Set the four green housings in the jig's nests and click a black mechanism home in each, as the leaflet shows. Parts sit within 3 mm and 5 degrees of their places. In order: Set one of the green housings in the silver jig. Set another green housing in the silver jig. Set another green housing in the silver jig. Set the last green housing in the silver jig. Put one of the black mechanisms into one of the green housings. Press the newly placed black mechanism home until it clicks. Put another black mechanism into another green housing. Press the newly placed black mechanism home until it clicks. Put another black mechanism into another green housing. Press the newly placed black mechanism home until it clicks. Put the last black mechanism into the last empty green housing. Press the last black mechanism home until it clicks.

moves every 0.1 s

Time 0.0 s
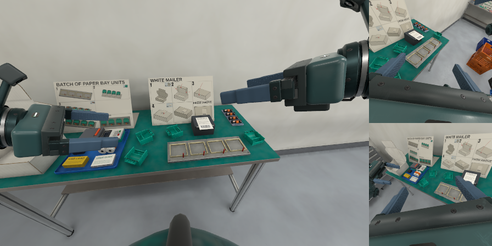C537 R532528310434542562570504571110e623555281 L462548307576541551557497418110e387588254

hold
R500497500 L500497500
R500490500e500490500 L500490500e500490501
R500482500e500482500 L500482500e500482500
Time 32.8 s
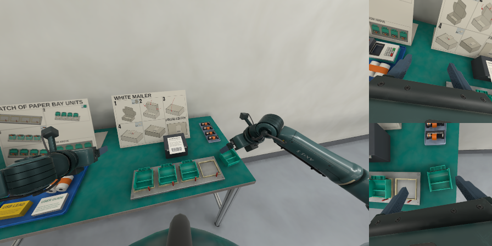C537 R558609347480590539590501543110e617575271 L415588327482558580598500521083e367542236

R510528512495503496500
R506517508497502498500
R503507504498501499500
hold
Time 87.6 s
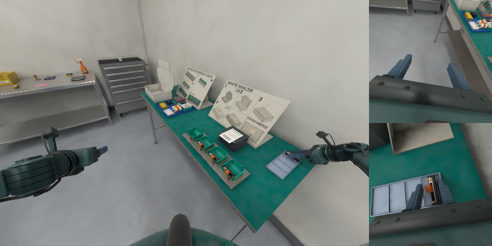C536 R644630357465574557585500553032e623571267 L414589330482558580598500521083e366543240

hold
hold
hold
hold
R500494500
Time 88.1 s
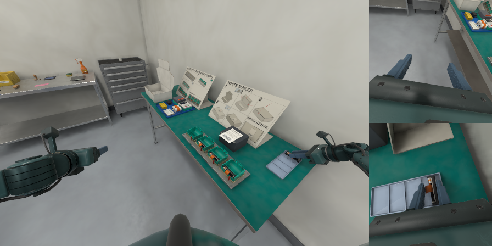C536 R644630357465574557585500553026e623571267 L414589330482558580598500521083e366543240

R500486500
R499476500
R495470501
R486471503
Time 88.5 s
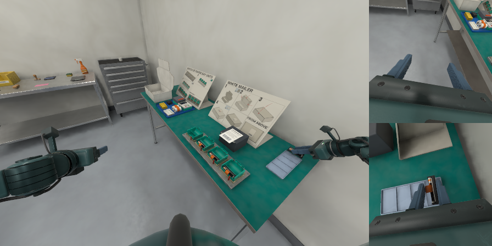C536 R643621358465574557585500553026e626567263 L414589330482558580598500521083e366543240

R474478506
R463486510
R455490512
R451493513
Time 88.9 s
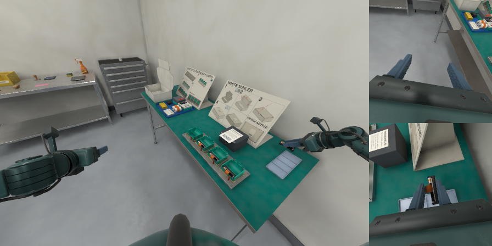C536 R628614362465574557585500553026e628564259 L414589330482558580598500521083e366543240

R451493513
R451493513
R450493513
R450493513
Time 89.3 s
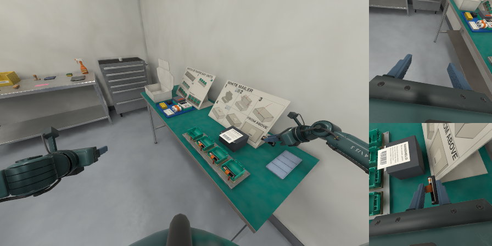C536 R606611368465574557585500553026e627565262 L414589330482558580598500522083e366543240

R451493513
R451493513
R451493513
R450493513
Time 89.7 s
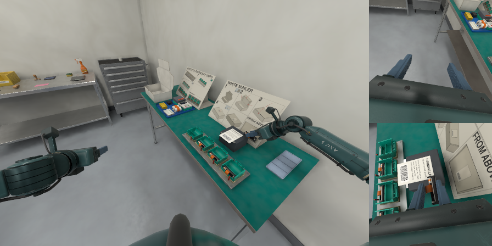C536 R584608373464574557585500553026e622568270 L414589330482558580598500522083e366543240

R450493513
R451493513
R450493513
R451493512500500499500
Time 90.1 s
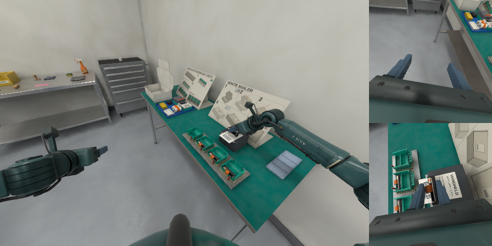C536 R562605379464574557585501553026e613572281 L414589330482558580598500522083e366543240

R451493512
R450493513
R450493513
R451493513
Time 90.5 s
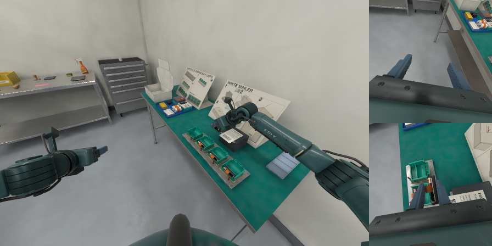C536 R540602385465574557585500553026e600573293 L414589330482558580598500522083e366543240

R451493512
R452495512
R455498512
R464507512501500500500
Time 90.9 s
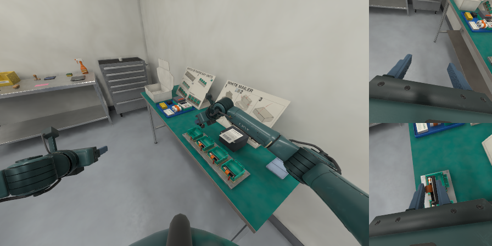C536 R519601391465574557585500553026e583572302 L414589330482558580598500522083e366543240

R474519511
R487530509
R497536507
R501529505
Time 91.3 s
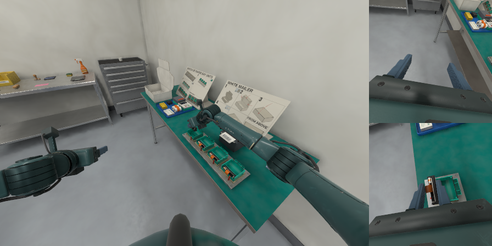C536 R511612395464574557585500553026e574575304 L414589330482558580598500521083e366543240

R501518503
R500508501
hold
hold
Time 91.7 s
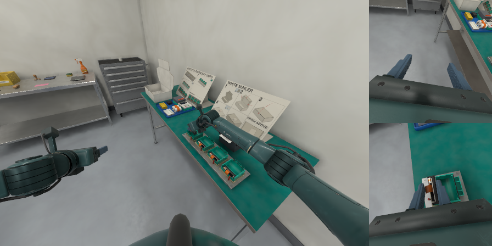C536 R512617396464574557585500553026e573577303 L414589330482558580598500521083e366543240

hold
R500501501
R500503502
R500507502
R501511502
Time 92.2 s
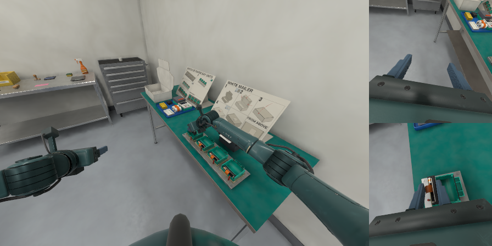C536 R511619396464574557585500553026e572577303 L414589330482558580598500521083e366543240

R501514501
R501514501
R500513500
R500511500
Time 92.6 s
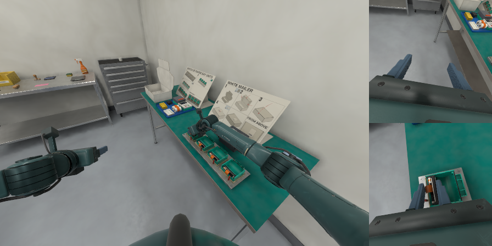C536 R512624397464574557585500553026e571579302 L414589330482558580598500521083e366543240

R500509500
R500506500
R500503500
hold
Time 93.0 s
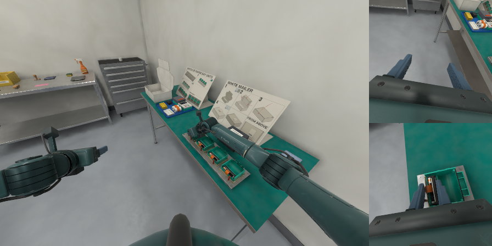C536 R512628397464574557585500553026e570580302 L414589330482558580598500521083e366543240

hold
R500500500
R500499500500500500510
R500498500500500500507
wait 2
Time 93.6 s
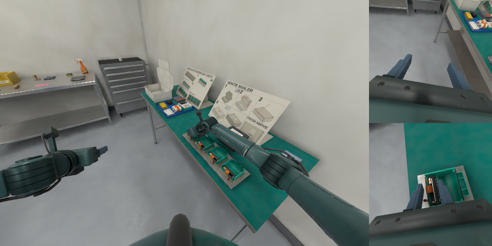C536 R512627397464574557585500553033e570579302 L414589330482558580598500521083e366543240

hold
R500495500
R500491499
R496494497
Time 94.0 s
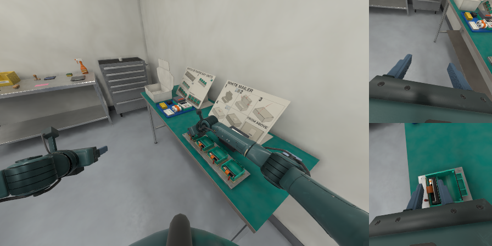C536 R512625396465574558585500553033e571579302 L414589330482558580598500521083e366543240

R492499495
R493504496
R497508499
R499511501
